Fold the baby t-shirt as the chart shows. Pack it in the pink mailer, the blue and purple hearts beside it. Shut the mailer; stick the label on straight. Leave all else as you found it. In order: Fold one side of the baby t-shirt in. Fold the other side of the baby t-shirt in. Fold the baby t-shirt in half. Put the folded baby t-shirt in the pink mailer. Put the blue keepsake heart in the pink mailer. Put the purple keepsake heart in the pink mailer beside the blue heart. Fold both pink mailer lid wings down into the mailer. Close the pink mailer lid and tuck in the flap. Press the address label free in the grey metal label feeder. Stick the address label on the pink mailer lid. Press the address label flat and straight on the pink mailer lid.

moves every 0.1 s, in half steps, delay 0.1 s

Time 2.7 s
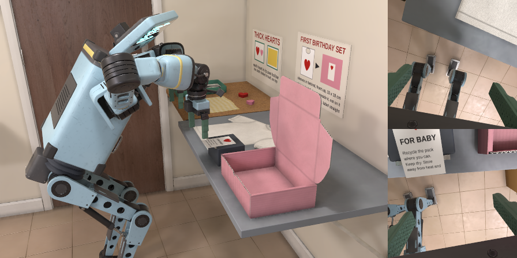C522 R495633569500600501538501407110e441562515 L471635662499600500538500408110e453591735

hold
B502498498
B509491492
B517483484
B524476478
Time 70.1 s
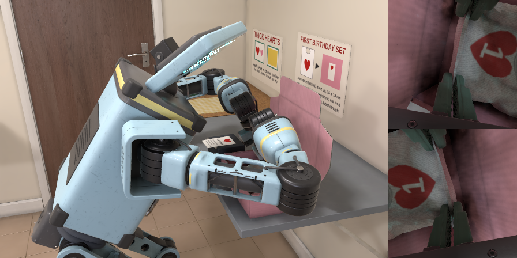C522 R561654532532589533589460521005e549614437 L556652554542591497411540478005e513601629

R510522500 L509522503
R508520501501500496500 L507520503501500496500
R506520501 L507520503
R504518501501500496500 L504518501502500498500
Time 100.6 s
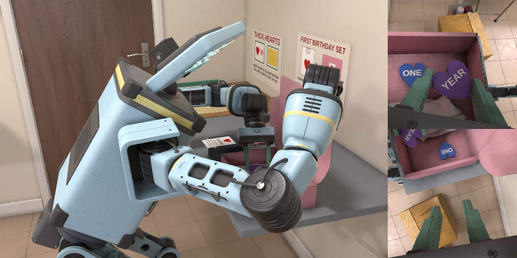C522 R565611474499596529598495519030e528600405 L541643512498578437400500502053e518612619

L504544473
L502542486
L501542492
L499540496
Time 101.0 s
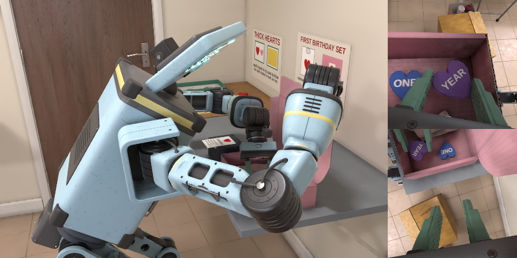C522 R565611474499596529598495519030e528600405 L541652506498578437400500502053e519618613

L498540498
L500534500
L500530500
L500522500
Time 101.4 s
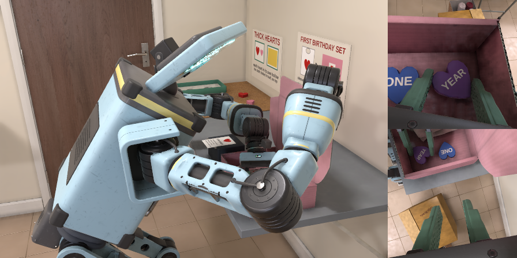C522 R565611474499596529598495519030e528600405 L541661506498578437400500502053e518623613

L500516500
L500512500
L500510500e500496502
Le502494500
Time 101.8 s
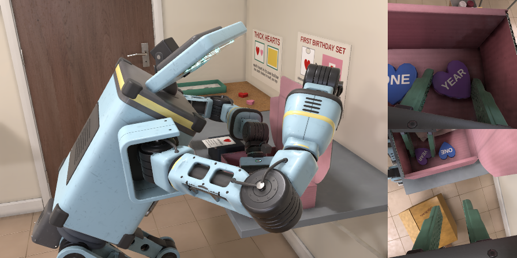C522 R565611474499596529598495519030e528600405 L541664506498578437400500502053e518625613

hold
hold
hold
L500500500500502500510
hold
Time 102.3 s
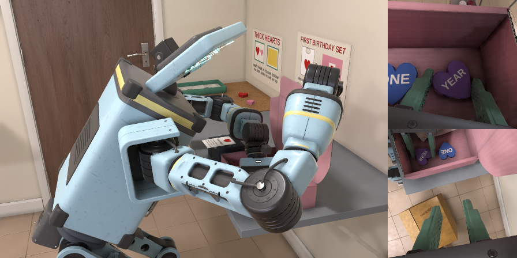C522 R565611474499596529598495519030e528600405 L541665506498578437400500502053e518625613

hold
hold
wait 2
L500480500
L500458502
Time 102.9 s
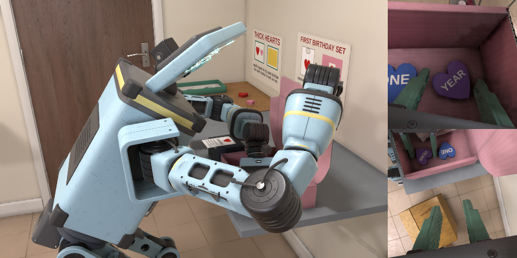C522 R565611474499596529598495519030e528600405 L541665506498578437400500503063e518625613

L499450504
L499452506
L501452506
L502452510500498500500
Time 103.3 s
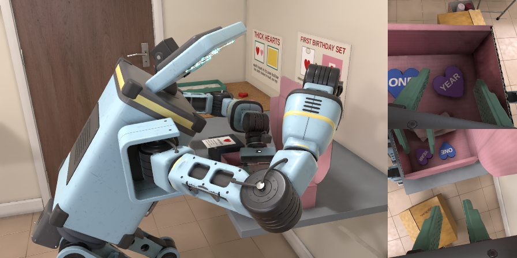C522 R565611474499596529598495519030e528600405 L541655506498578437400500503063e519620613

L501452518504496499500e500462512
L499450529508494501500e497456519
L495450543510492500500e493456528
L495452554510492500500e488458535
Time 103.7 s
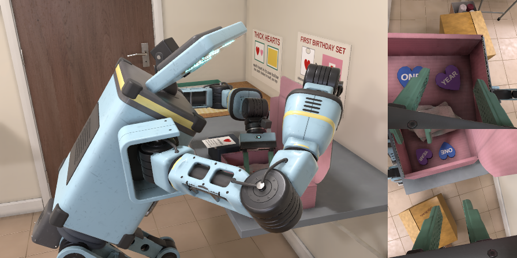C522 R565611474499596529598495519030e528600405 L541644511500579439400500500063e519612616

L496452560508492501500e481462544
L495452564508494501496
L495456568510494500500
L496458570510494500496
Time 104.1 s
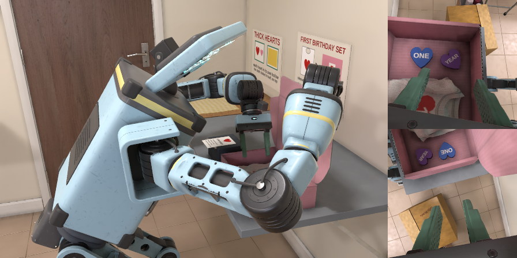C522 R565611474499596529598495519030e528600405 L540633524503583445400500494059e515603625

L496458574509494503500
R500498500500498500503 L497458578509494503496e469470542
R502494502 L499458579509494503500e465472545
R505486505500500500504 L501458579510496500496e466474540
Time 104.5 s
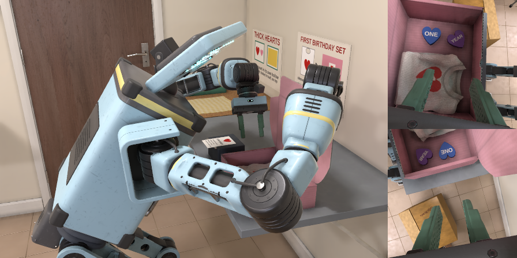C522 R565611474499596529598495520031e528600405 L539624540505587451401500489051e509597635

R510476509500500502500e506494509 L505460576510496500500e469476532
R512470510500498502500e509470515 L506458572511494502496e470474527
R515466514e509462517 L508454570511494502500
R517464515500498500505e509462519 L511450567509494503500
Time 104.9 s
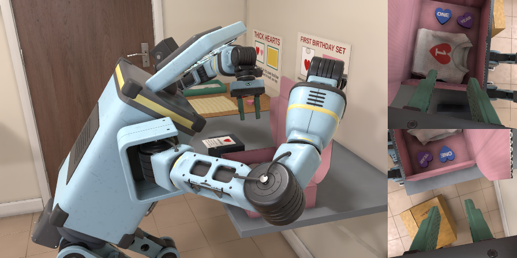C522 R567607475498596529598496520035e530597407 L540614557506590458401500485043e501592642

R519468517e509468519 L517448564509494503500
R521474517502500502500e512470522 L521448561511494502497
R521482517500500502500e512476522 L525454551510494500500
R521488517500498502500 L531466537508494501500
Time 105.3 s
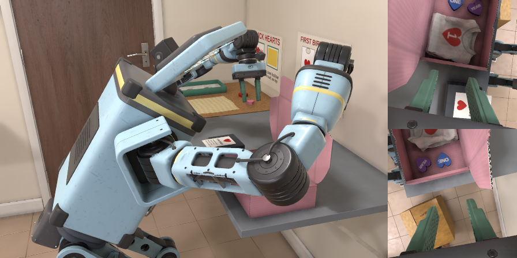C522 R571599479497596529598496521040e533589412 L543603571506593464402499481040e497586645

R526492520 L537476524506496501500
R528492522500500502500 L541484513506498501500
R530492523498500502500 L542488509
R533494525498498502500e516480534 L544490509504498499500
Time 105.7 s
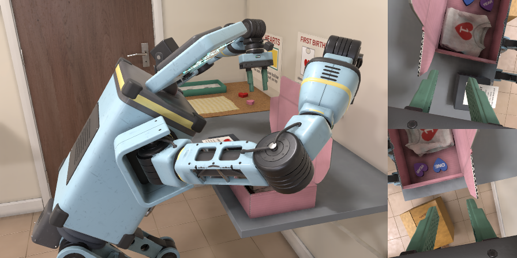C522 R576597483495596529598498522040e537586418 L551597577507595469402500478040e499582641

R533496529e512474533 L546494508504496499500
R533496527500500502500e514478536 L543496505
R521498515 L527498504502500500500
R507500505 L510500500502500500500
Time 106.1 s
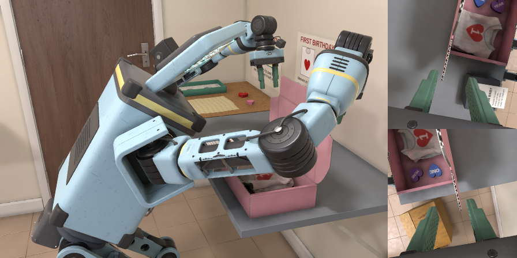C522 R584596489493596528597500523040e540582426 L560595579507595471403500477040e503580635

hold
hold
R500514502500500500496 L502512498500500500496
R501528504500500500492 L503526495
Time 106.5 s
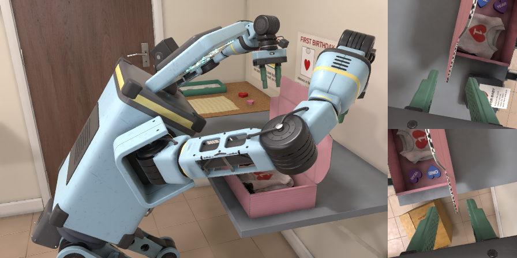C522 R585596490493596528597500523040e541582427 L561595579507596472403500477040e504580634

R501532504 L503532493500500500496
R501530504500500498496 L503530493500500500496
R501530504 L501530494500500500496
R501530504500500500497 L503530493500500500496
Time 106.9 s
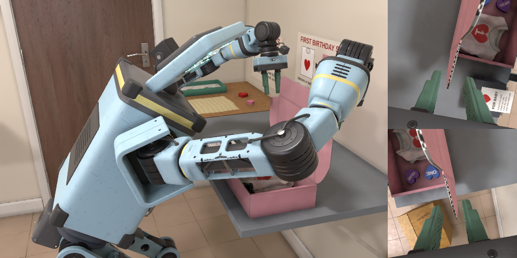C522 R585602491494596528597500523028e541585425 L562601578507596472403500477032e505583635

R501532504 L503530493500500500496
R501530504 L503530493500500500497e501510504
R500516502 L502518498e500502502
L500504500
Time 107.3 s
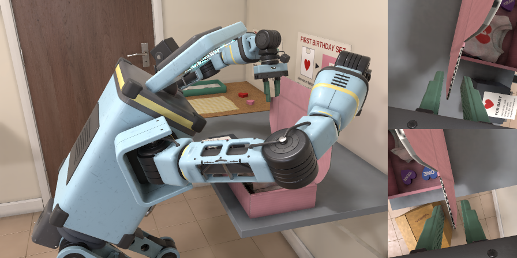C522 R585609491494596528597500523025e541588424 L563608576507596472403500477025e505586636

hold
R500500500
R500500500500500500497 L500500500500500500497
hold
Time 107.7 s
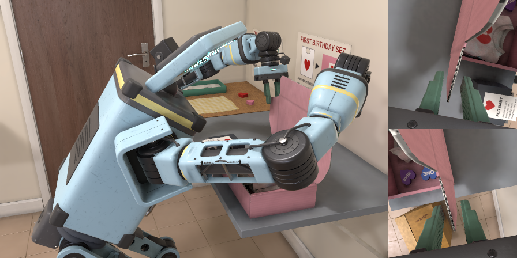C522 R585610491494596528597500523025e541589423 L563608576507596472403500477022e505586636

L500500500500500500497
R500500500500500500497
L500500500500500500497
R500500500500500500497
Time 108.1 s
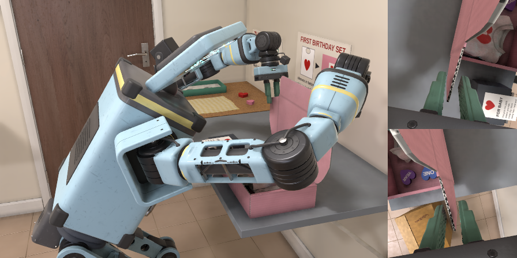C522 R585610491494596528597500523019e541589423 L563608576507596472403500477016e505586636

L500500500500500500497
R500500500500500500497
L500500500500500500497
R500500500500500500497
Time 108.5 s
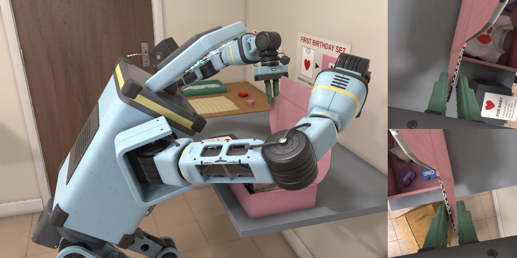C522 R585610491494596528597500523013e541589423 L563608576507596472403500477010e505586636

L500500500500500500497
R500500500500500500497
L500500500500500500497
R500500500500500500497
